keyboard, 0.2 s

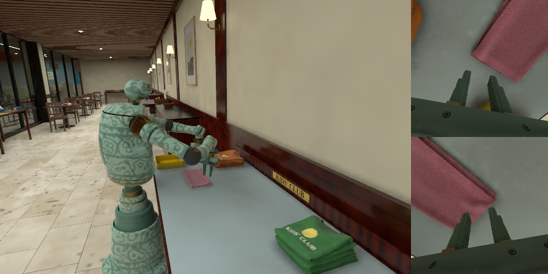R -4 586 1442, -10 99 0, 92 10 -38, 31. L -76 572 1719, -9 100 -4, -79 -10 -61, 30. Base. Camera 659, -1 23 97, 100 3 0

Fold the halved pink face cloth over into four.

R> a6 r1 s1 e8 l1 L> a5 r5 w3 q4 l1 z3
